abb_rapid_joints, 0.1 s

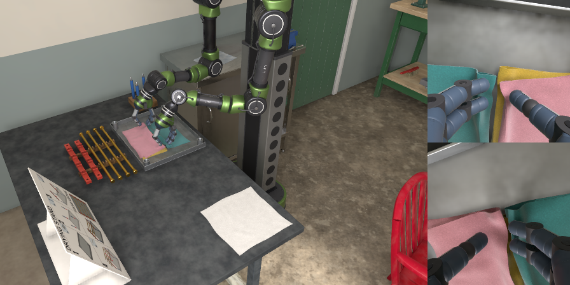R joints -8 -8 111 -15 -60 -157, 495 -194 841, 9 0 -100, -97 21 -9, 23, tips 0 -21 145, 12 19 147, -12 19 147. L joints -34 0 102 -25 -64 -144, 490 6 840, 9 0 -100, 100 -2 9, 22, tips 0 21 145, 12 -19 146, -12 -19 146. Torso joints 654. Base. Camera 1124 1300 1918, -46 -65 -61, -81 58 0
T_ROB_R: MoveAbsJ [-7.5,-8.2,110.8,-15.3,-59.9,-157.2], vmax, fine, tool0;
T_ROB_R: g_MoveTo 23.2;
T_ROB_R: Set_thumb [0.0,-21.1,145.5];
T_ROB_R: Set_index [11.5,19.3,146.8];
T_ROB_R: Set_middle [-11.5,19.1,146.7];
T_ROB_L: MoveAbsJ [-33.8,0.3,102.0,-25.2,-64.0,-144.3], vmax, fine, tool0;
T_ROB_L: g_MoveTo 22.4;
T_ROB_L: Set_thumb [0.0,20.7,145.4];
T_ROB_L: Set_index [11.5,-19.0,146.5];
T_ROB_L: Set_middle [-11.5,-18.7,146.3];
Set_torso [653.8];
Set_base [0.0,0.0,0.0];

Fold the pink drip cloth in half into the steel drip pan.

T_ROB_R: MoveAbsJ [-7.6,-7.6,112.5,-14.2,-65.2,-158.6], vmax, fine, tool0;
T_ROB_R: g_MoveTo 22.3;
T_ROB_R: Set_thumb [0.0,-20.2,145.5];
T_ROB_R: Set_index [11.5,19.3,146.5];
T_ROB_R: Set_middle [-11.5,18.9,146.2];
T_ROB_L: MoveAbsJ [-33.7,0.7,103.6,-22.6,-68.6,-146.1], vmax, fine, tool0;
T_ROB_L: Set_thumb [0.0,20.2,145.9];
T_ROB_L: Set_index [11.5,-18.6,146.7];
T_ROB_L: Set_middle [-11.5,-18.9,146.2];
Set_base [0.0,0.1,0.0];
